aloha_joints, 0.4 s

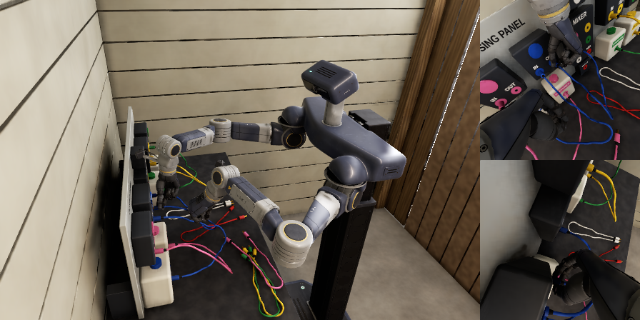R joints 11 93 -79 49 80 -95 145, 646 -61 232, 27 57 -78, -16 -77 -62, 8, tips 13 36 124, 25 59 126, 7 58 125, -10 43 56, -22 42 51. L joints 33 91 -82 97 78 -73 56, 496 36 228, -22 -16 -96, -95 25 18, 0, tips 15 -42 124, 24 -50 125, 6 -51 125, -10 -42 61, -21 -40 55. Torso joints 600. Base. Camera 620 962 1014, -22 -83 -51, -97 25 2
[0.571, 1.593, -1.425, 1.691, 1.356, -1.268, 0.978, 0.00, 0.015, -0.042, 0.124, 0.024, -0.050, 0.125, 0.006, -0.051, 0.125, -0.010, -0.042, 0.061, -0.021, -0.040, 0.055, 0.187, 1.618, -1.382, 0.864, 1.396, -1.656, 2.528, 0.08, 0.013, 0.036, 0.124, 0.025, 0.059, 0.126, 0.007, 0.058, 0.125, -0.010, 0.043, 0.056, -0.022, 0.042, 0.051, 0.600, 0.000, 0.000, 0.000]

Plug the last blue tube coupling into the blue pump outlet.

[0.572, 1.594, -1.424, 1.695, 1.355, -1.269, 0.981, 0.01, 0.015, -0.045, 0.123, 0.023, -0.049, 0.124, 0.006, -0.049, 0.124, -0.011, -0.042, 0.061, -0.021, -0.040, 0.055, 0.193, 1.618, -1.381, 0.874, 1.394, -1.653, 2.531, 0.22, 0.016, 0.028, 0.125, 0.024, 0.065, 0.125, 0.006, 0.065, 0.125, -0.010, 0.040, 0.066, -0.021, 0.039, 0.059, 0.600, 0.000, 0.000, 0.000]
